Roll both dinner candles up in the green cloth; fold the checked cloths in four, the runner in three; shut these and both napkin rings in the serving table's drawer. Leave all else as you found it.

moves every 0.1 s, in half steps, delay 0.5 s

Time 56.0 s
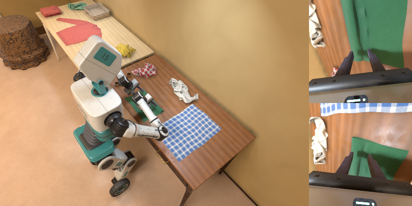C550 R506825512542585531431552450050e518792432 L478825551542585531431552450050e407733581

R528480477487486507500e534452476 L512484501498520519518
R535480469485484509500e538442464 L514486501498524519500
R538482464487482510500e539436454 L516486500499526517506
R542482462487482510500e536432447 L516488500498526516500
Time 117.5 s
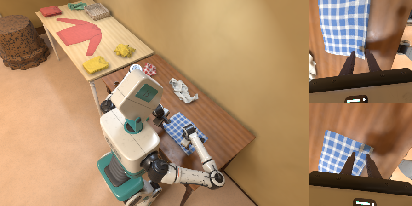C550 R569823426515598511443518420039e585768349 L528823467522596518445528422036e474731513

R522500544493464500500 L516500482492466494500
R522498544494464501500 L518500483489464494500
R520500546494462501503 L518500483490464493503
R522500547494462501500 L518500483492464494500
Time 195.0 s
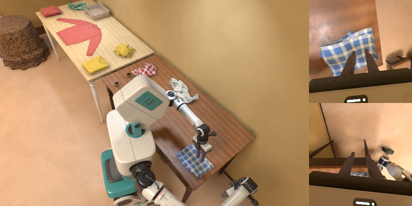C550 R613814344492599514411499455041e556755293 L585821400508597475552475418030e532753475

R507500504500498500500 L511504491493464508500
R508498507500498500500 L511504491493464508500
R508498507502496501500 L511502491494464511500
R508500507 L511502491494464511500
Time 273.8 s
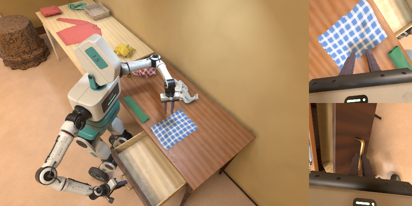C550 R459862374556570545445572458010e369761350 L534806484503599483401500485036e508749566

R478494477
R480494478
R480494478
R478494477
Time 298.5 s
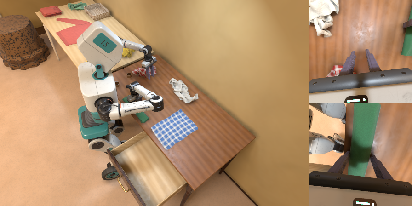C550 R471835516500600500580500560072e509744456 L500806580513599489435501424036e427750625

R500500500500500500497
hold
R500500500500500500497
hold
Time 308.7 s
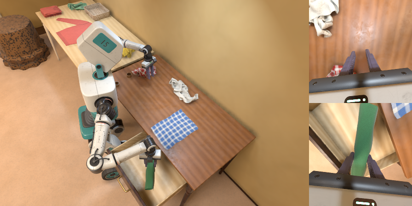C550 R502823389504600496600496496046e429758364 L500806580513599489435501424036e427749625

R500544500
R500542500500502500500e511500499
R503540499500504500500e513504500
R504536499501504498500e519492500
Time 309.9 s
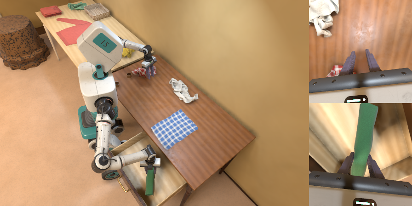C550 R502852389504600496600496494046e437755363 L500806580513599489435501424036e427750625

R510502501501530498500e518492502
R508502501501530498500e516488501
R508500501501530498500e510494501
R506500500499530497500e504504501
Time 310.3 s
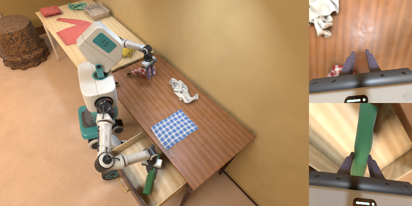C550 R505853390503600496596496473046e441753364 L500805580513599489435501424036e427749625

R506500500499530496500
R506500500499530496500
R505500497501530498500
R507500498501528498500
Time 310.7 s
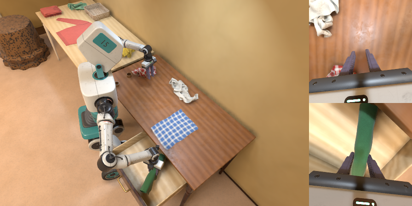C550 R508853390504600496588494452046e445751364 L500806580513599489435501424036e427750625

R508502496499524496500
R506504494499522496500
R508510488499514497500
R515518482497506497500
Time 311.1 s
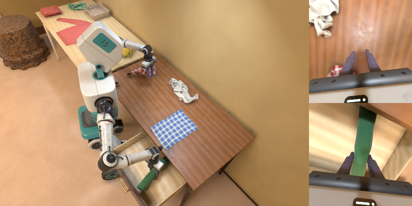C550 R509854390505600494574492433046e446752364 L500805580513599489435501424036e427749625

R519526475495502496500
R525532470495502496500e536492506
R525534469497502497500e540492507
R523532470
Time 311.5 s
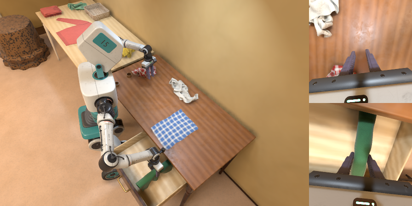C550 R510855389506600493561491421046e447752364 L500806580513599489435501424036e427749625

R522528474499500497500
R520522477
R516520478
R516520478
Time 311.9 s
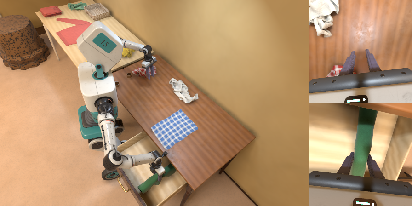C550 R516862382508599490559487420046e454750366 L500806580513599489435501424036e427749625

R515518480
R512516483500502500500
R508508490
hold
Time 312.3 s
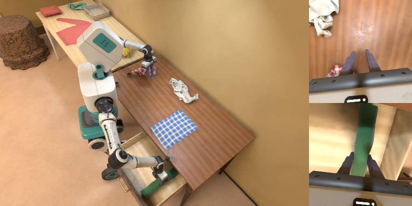C550 R520868377509599489558486420046e460751368 L500806580513599489435501424036e427750625

hold
hold
hold
R500500500
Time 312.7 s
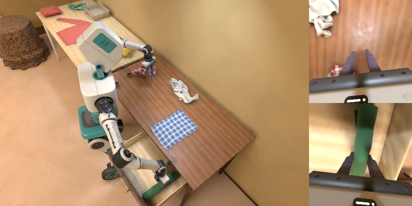C550 R522871373509599489558486420046e463751369 L500805580513599489435501424036e427750625

R501502498
R504506495501500503500
R504508495503500503500
R506508496503500503500
R505508497504500501500
R503506497502500501500
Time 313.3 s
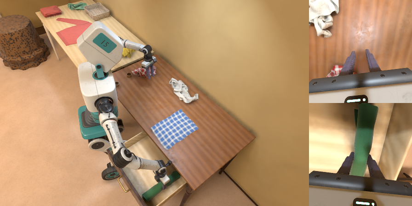C550 R523871373509599489558486420046e464752370 L500806580513599489435501424036e427750625

R499506497
R500506500
R500508500
R500506500
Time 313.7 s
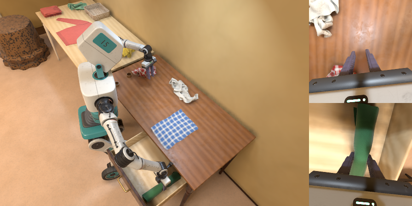C550 R524873372507599491558489419046e466752371 L500805580513599489435501424036e427750625

R500506500
R503504499
R501504498
R500502500
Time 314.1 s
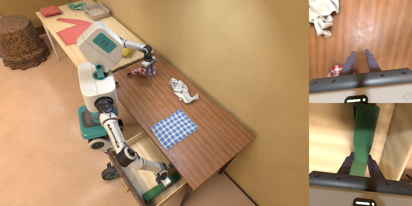C550 R524875372507599492558489419046e468753372 L500806580513599489435501424036e427750625

hold
hold
R499500502500500500505
R499498502500500500516
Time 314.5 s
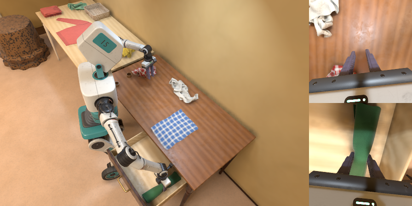C550 R524876372507599492558489419046e469753372 L500806580513599489435501424036e427750625

hold
R498498499500500500514
hold
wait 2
R499498502
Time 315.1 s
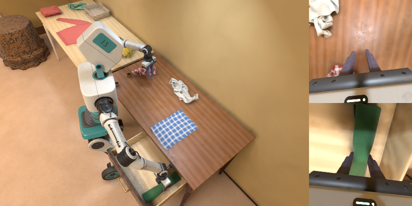C550 R524876372507599492558489419058e469753372 L500806580513599489435501424036e427750625

R499490502
R499478502502500501500
R497458501
R495440503501500503500
R494424504
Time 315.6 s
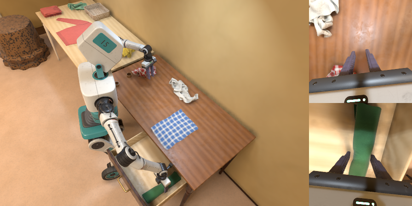C550 R524876372507599492558489419072e469753372 L500806580513599489435501424036e427750625

R492418504502500501500
R496446501
R498482499
hold
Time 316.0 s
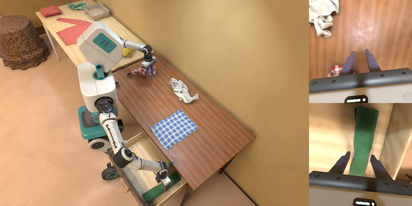C550 R523869372506600493558490419072e465752370 L500806580513599489435501424036e427750625

hold
R498462506503504503500
R498426512507508504500
R499414515507510504500
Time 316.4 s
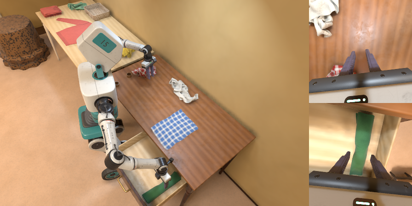C550 R522855373506600493558491419072e454750366 L500805580513599489435501424036e427750625

R499420516506510506500
R501430522506510506500
R503438522506514506495 L501500498
R507444528506520506500 L503500491498502499500
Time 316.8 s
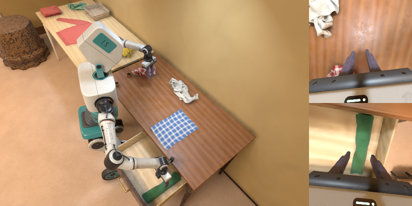C550 R522850374505600495557493418072e453749366 L501806580513599489435501424036e427750625

R513450536504526506491 L510500478498504499500
R521452545504532506500 L517502462498504499500
R527454551504534506496 L523504444496504499500
R531458557504536506500 L528506431496504499500
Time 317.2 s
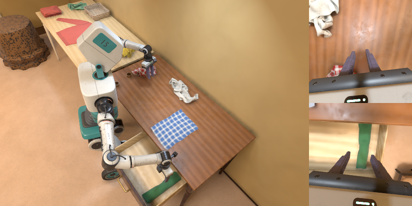C550 R522833378501600500550499413072e449749365 L500806580513599489435501424036e427750625

R536462563504536506495 L531504422497506497500
R539468566504536508500 L533504416495506496500
R541472567506536508496 L533506414495506496500
R537480565504536508500 L531506415497506497500e551500456
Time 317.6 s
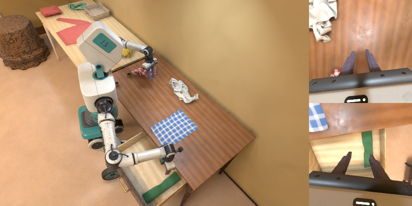C550 R526822386497600504531504405059e453748366 L503806574513598487433500426036e430750623

R536488563504536508500 L530506417497506497500e546496457
R534498560503536510500e550496534 L529506421495506496500
R535504558503536510495e551492536 L527508420495506496500
R536504563505536510500 L526508416495506496500
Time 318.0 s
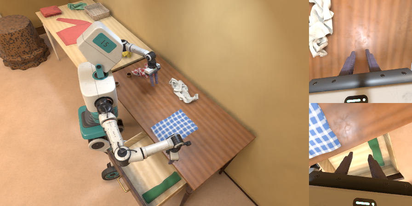C550 R533814400494599508503508400050e465747370 L510807557514598484430499429036e441751616

R535508565505536510500 L528512412495508496500
R537512565505536510500 L528514410497508495500
R538514563504536512496 L529514408497508495503
R536514561502534511500 L526514412496508494500
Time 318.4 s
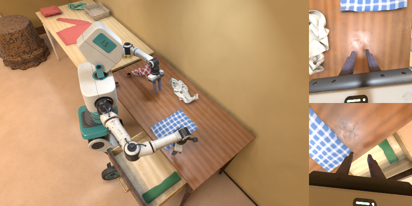C550 R541812413489599513476510404045e477746377 L516808539515597481427498432036e452751606

R533516558502532511497 L524516417496508494500
R531516553502532511500 L521518425496506494500
R526518547502530511500 L521518433497506495500
R521520539501528511500 L518520447497506497500
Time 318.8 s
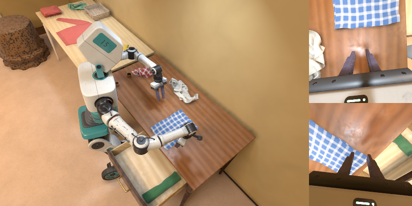C550 R549814428485597519449510414041e488746386 L522811520517596477423498437036e461753594

R515520530501524511500 L514520460497504497500
R511522523500516506500 L510522472
R509524518 L507524479
R506528515500504500500 L507526485
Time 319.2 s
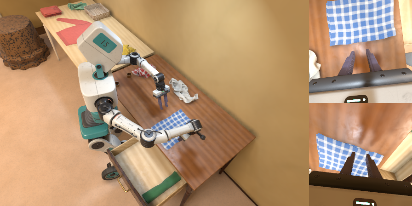C550 R556817440482595525429505430038e497747397 L527815502518595474419499441039e467755580

R504532512 L505528487
R503536510500502500500 L503530491
R502534507 L502530494
R501520503498502499500 L501518498
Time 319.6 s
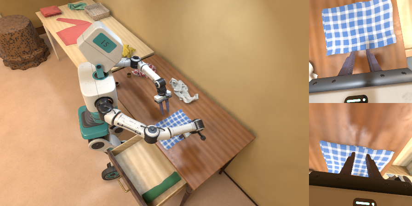C550 R559822446480594528419500441038e501750404 L530820494519594472418500443039e469757571

hold
R500500500500500500500
L500500500
hold
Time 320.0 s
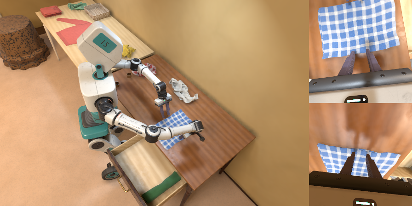C550 R560830449480594529418500442038e503754408 L531827491519594472418500443039e469761567

hold
R500502500 L503506499
R500504500 L505512497
R500506500 L504514495
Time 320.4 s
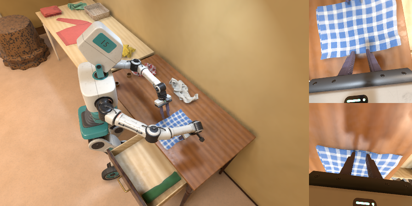C550 R560831449480594528418500443038e503754408 L531827491519594472418500443039e469762567

R500506500 L504512495
R499506502501500498500 L505512497
R499506502 L505514497
R500506500 L504514495
R501506498 L504514495
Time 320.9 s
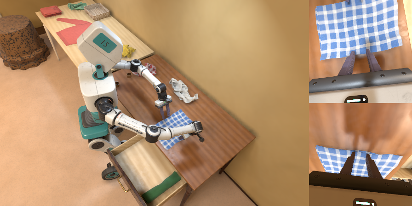C550 R560832449480594528418500443038e503754408 L532829491519594472418500443039e469762566

R500504500
hold
R500500500500500500497
R500500500500500500496
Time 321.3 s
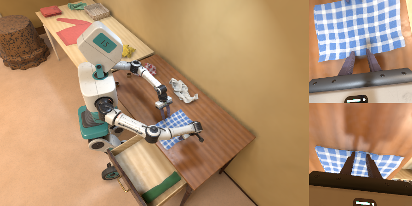C550 R560833449481594529418501443038e503755408 L533832490519594472418500443039e469763565

R500500500500500500508
hold
hold
hold
hold
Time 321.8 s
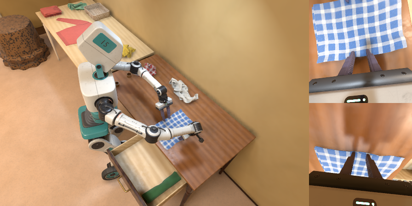C550 R560834449481594529418501443038e503755408 L533833490519594472418500443039e469764564

hold
R500502500 L500502500
R500504500
R499506502 L501504498
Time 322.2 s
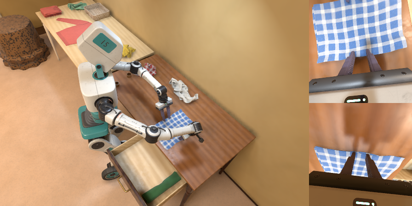C550 R560834449481594529418501443036e503755408 L533833490519594472418500443039e469764564

R499506502 L501504498
R499508502
L502504501
L503506499
R497506501 L503506499
R499506502500500500494 L503508499500500500492
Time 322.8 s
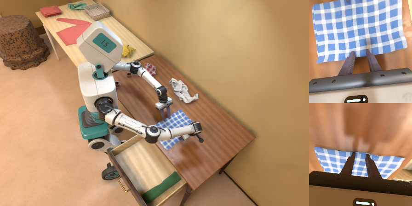C550 R560834449481594529418501443036e503755408 L533834489519594472418500443039e469764563

hold
R501508503502500501490 L504508501500500500490
R505508504502500501490 L507506504
R507508504499500502490 L508508507500500500490
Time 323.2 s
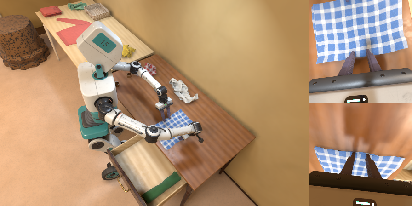C550 R560834449481594529418501443036e503756408 L533834489520594472418500443039e469765563

R507508504497500501490 L508508507500500500490
R506508506500500500490 L508508507502500501490
R507508504500500500490 L508508507502500501490
R505508504500500500491 L507508504500500500495
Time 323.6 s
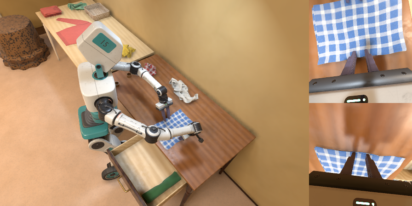C550 R560834449481594530418501443028e503756408 L534834489520594472418500443029e469765563

R503508503500500500492 L505508504500500500500
R500510500500498500494
R500510500500498500495
hold
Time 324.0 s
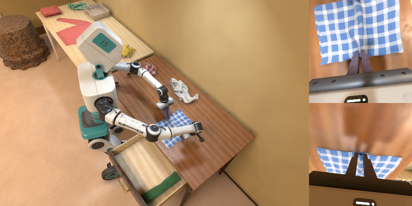C550 R562834450481594529418501443017e504756410 L535834490520594472418500443009e469765563

L501508503502500501490
hold
R498510499
hold
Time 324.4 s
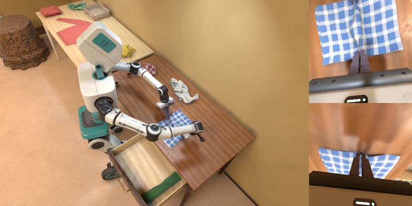C550 R562834451481594530418502443007e504756411 L536834491520594471418500443004e469765562

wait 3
R498506499 L499506502
R498504499 L499502502
R498502499 L499498502
R498496499 L497494501
R498488499 L498490499
R500484500 L498486499
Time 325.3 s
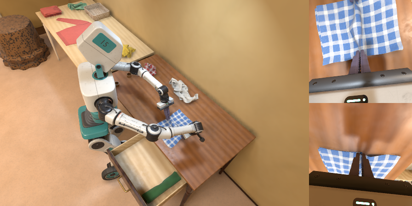C550 R562834451481594530418502443008e504756411 L536834491520594472418500443003e469765562

R500482500 L498482499
R498478499 L498478499
R497474497 L496474499
R497470497 L497470497
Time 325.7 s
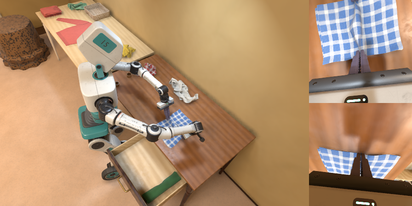C550 R562833451481594529418501443003e504756410 L536833491520594472418500443003e469764563

R496470499 L498470499
R498480499 L498480499
hold
hold
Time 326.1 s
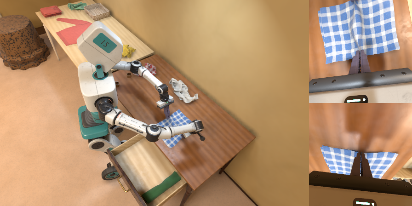C550 R562829450481594529418501443003e503753409 L535829491520594472418500443003e470762564

hold
R500500500
R500492500 L500492500
R500478500 L498478499
